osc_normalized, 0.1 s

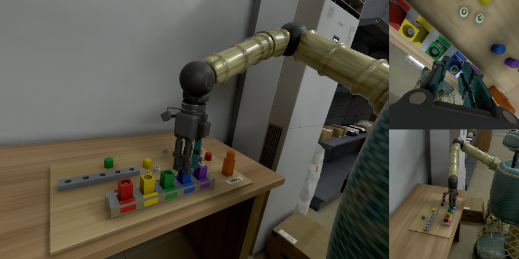R 529 116 96, 0 0 -100, 32 -95 0, 31. Camera 162 448 355, 69 -65 -30, -65 -75 13

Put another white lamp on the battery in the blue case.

[0.000, 0.000, 0.000, 0.000, 0.000, 0.000, 0.46]
